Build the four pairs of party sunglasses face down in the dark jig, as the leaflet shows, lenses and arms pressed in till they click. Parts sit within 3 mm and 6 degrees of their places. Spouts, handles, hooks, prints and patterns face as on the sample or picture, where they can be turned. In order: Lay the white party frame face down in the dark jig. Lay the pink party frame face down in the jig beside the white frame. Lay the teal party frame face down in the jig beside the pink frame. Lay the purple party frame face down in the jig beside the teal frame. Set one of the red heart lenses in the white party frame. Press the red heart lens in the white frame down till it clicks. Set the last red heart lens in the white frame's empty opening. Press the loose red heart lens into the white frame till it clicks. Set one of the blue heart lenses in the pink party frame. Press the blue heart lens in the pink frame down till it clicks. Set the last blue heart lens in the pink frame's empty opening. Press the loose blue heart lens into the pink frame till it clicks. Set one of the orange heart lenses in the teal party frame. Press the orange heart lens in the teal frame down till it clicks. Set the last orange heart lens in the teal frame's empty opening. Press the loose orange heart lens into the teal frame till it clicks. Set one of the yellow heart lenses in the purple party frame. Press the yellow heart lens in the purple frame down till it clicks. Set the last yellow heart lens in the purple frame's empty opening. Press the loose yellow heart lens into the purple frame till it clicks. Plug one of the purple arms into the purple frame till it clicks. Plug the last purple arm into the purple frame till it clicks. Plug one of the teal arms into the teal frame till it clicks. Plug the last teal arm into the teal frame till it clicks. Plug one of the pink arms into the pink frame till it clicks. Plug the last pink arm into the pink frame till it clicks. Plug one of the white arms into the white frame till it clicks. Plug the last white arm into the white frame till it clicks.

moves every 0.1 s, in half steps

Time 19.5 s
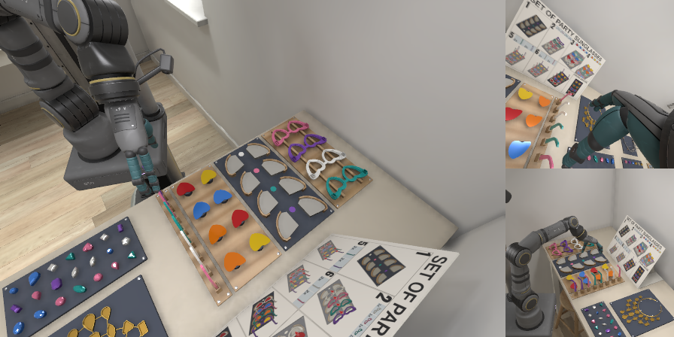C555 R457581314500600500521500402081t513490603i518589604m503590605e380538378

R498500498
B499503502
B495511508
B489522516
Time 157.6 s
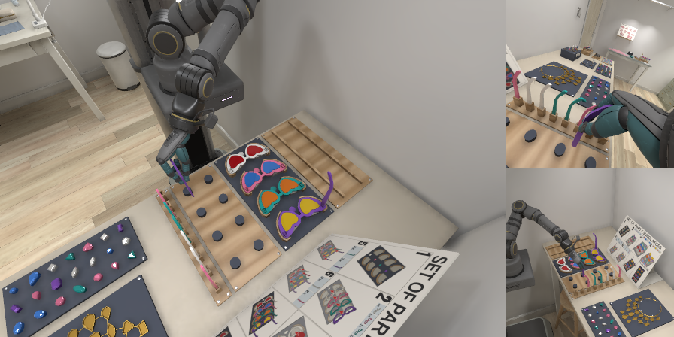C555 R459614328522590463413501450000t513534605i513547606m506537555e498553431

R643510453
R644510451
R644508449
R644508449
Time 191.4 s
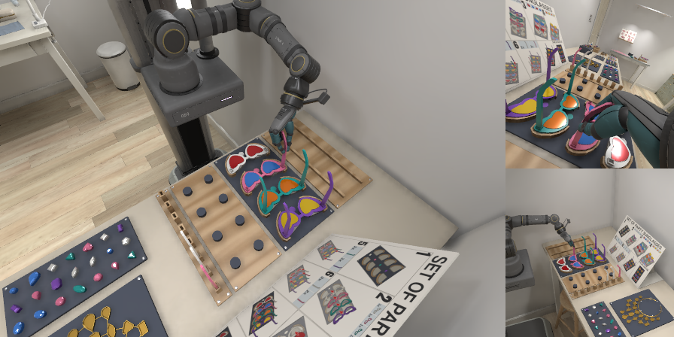C555 R523627360520590462414497449000t515533605i514547605m506538553e497580462

Rt501499500i500502500
Rt501499500i500502500
Rt500494500i499506500m500500501
Rt498492499i499506500m500501503
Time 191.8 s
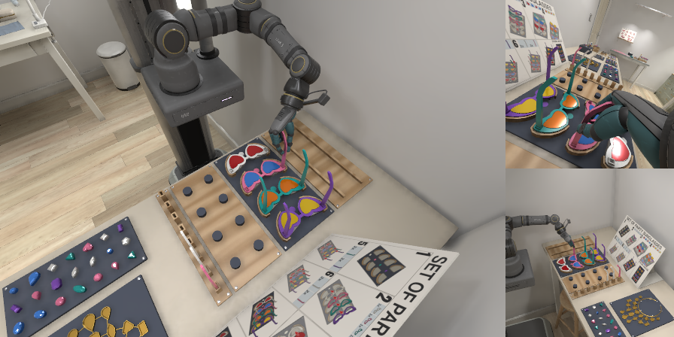C555 R523627360520590462414497449002t515530605i513551605m506538553e497581461

Ri499504500m500500504
Rt498496500m500498507
R498498500t499499500m500498505
R495488505500502500500m500500502
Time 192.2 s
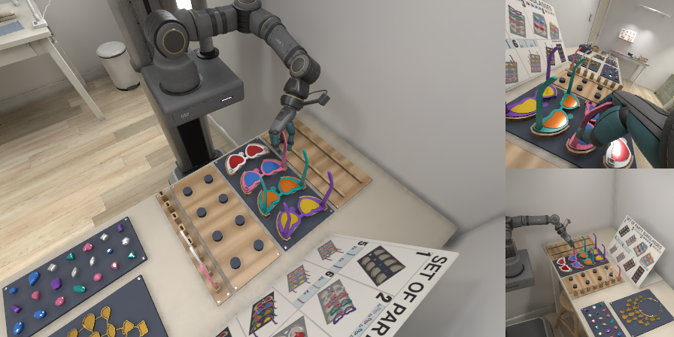C555 R523627360519590462414497449008t513525604i513553605m506536560e497581461

R489472512500504500500m500500502
R486450517
R484428519
R483404515m499500502
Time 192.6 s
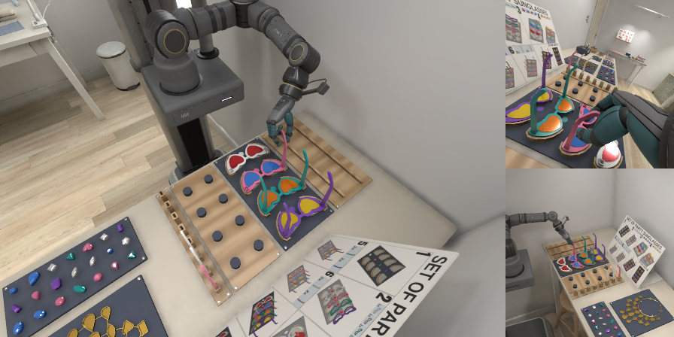C555 R521619363519590462413497450008t513525604i513553605m506536561e495578464

R480392500
R463412461
R447442421500500498500e518466453
R436474388
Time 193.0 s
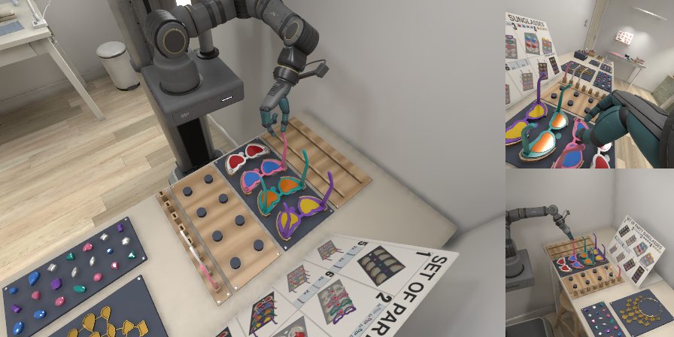C555 R515606357519590462413498451008t513525604i513553605m505536563e495570462

R431492375
R428502370
R428504368500498498500
R428506368
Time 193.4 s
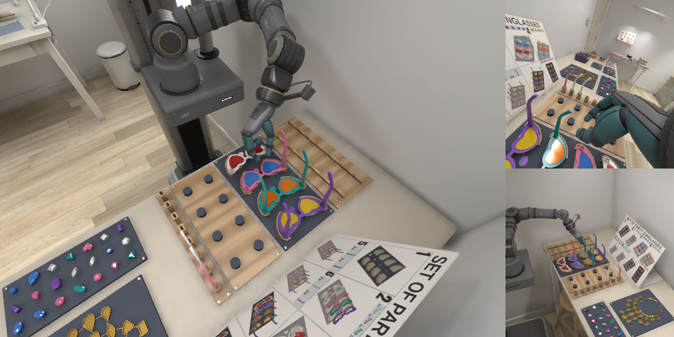C555 R505606336520591463413499450008t513525604i513553605m505536563e500566448

R428506368
R428506368e504488378
R426506367e496494376
R427506366498498498500e486498374
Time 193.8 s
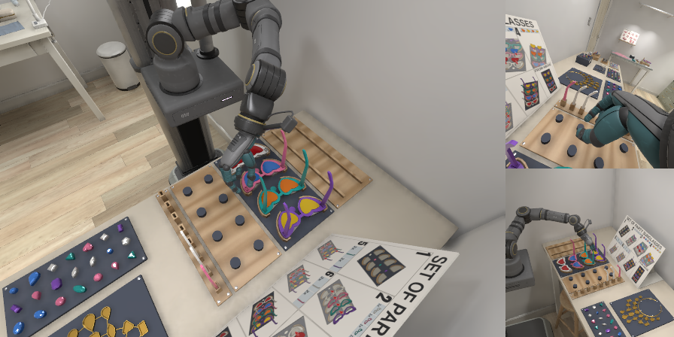C555 R494607315520591463413499450008t513525604i513553605m505537563e501563429

R426506367
R428506368
R428506368
R430514368498500498500
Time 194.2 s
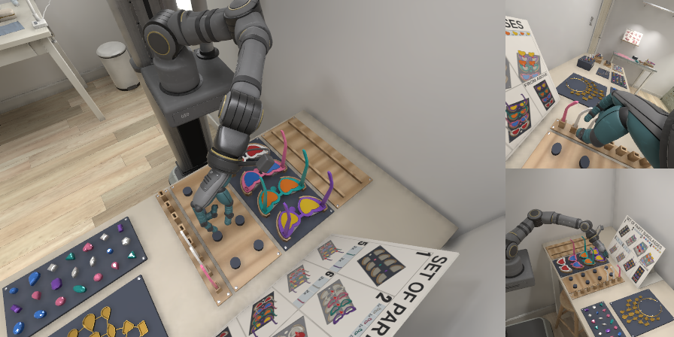C555 R483608294521590463414499450008t513525604i513553605m505537563e497564408

R435526375
R454560402
R476594431
R497606456
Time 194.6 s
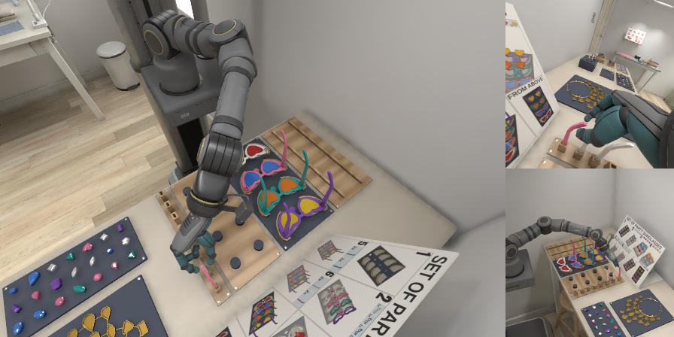C555 R476617279521590463414500450008t513525604i513553605m505537563e489569391

R511596470
R513570478
R512548484
R506528489
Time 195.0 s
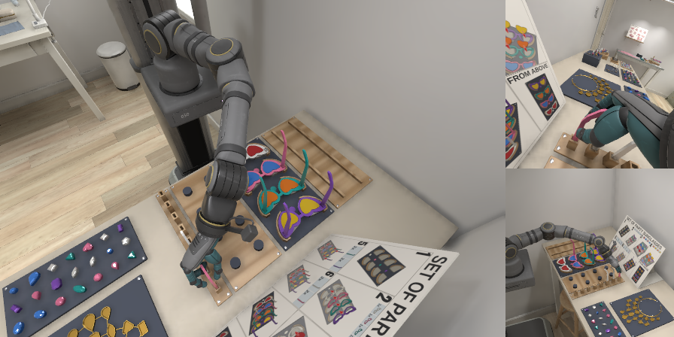C555 R478628276522590462414500450008t513525604i513553605m505537563e486577387

hold
hold
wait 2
R500498500
R500496500t500501500i500498500
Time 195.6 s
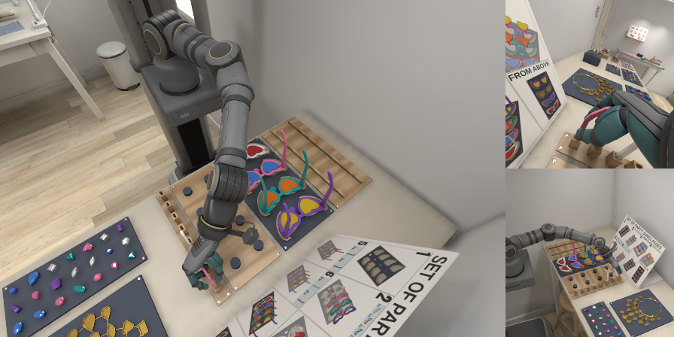C555 R479630275522590462414500450008t513525604i513553605m505537563e485578386

Rt500504500i501496500
Ri501495500
R500498502i500495500
Rt499503500i500495500
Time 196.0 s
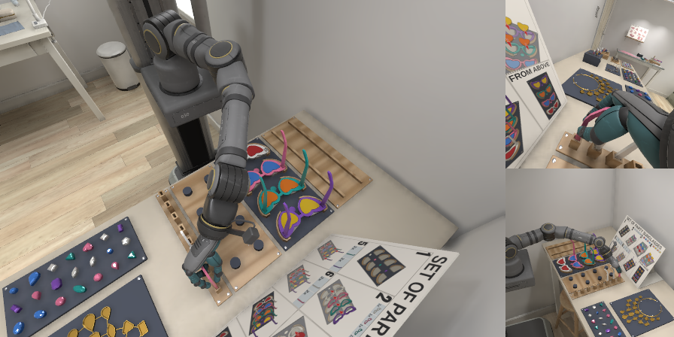C555 R479629275522590462414500450002t513528604i514549605m505537563e485578386

Rt499503500i500495500
Rt500503501i501495500
Rt500504500i501496499
Rt500501500i500498499
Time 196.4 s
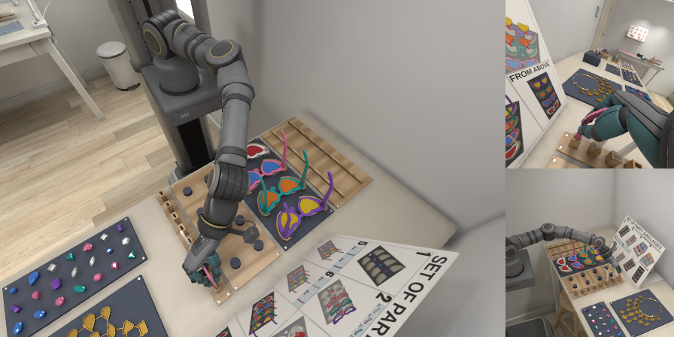C555 R479629275522590462414500449000t513531605i514545606m505537563e485578386

Rt501505498i501494498m500500498
R498498500t501506498m501500497
R498486500i501493498
R498470500m500500497e502494500
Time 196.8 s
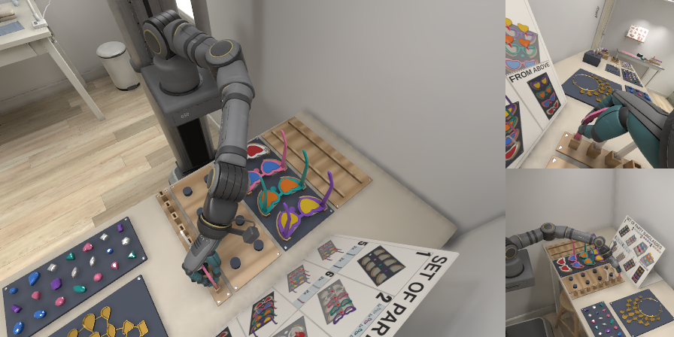C555 R479628275522590462414500450000t513531604i514544606m506537560e485578386

R500442500m500500497
R505422503
R526418522
R547432547t500506498m500500498
